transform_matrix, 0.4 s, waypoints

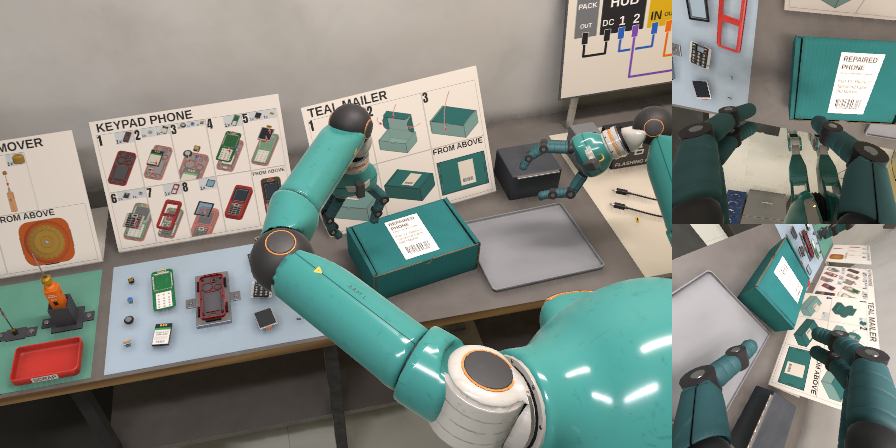R 515 -200 189, 38 74 -56, 55 30 78, 59, tips 0 -39 146, 12 38 147, -12 37 147. L 558 182 192, 3 0 -100, -5 -100 0, 61, tips 0 39 146, 12 -38 147, -12 -39 147. Base. Camera -320 522 1096, 68 -23 -69, -38 -92 -6
right matrix: -0.740 0.555 0.380 0.515 0.603 0.299 0.740 -0.200 0.297 0.777 -0.555 0.189; gripper: 0.059; thumb: 0.000 -0.039 0.146; index: 0.012 0.038 0.147; middle: -0.012 0.037 0.147
left matrix: 0.999 -0.047 0.026 0.558 -0.047 -0.999 0.002 0.182 0.026 -0.003 -1.000 0.192; gripper: 0.061; thumb: 0.000 0.039 0.146; index: 0.012 -0.038 0.147; middle: -0.012 -0.039 0.147
base: 0.000 0.000 0.000

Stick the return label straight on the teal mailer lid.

right matrix: -0.740 0.556 0.379 0.515 0.603 0.299 0.739 -0.199 0.297 0.776 -0.556 0.189; gripper: 0.060; middle: -0.012 0.038 0.147
left matrix: 0.999 -0.046 0.024 0.562 -0.046 -0.999 0.005 0.217 0.023 -0.006 -1.000 0.208; gripper: 0.060
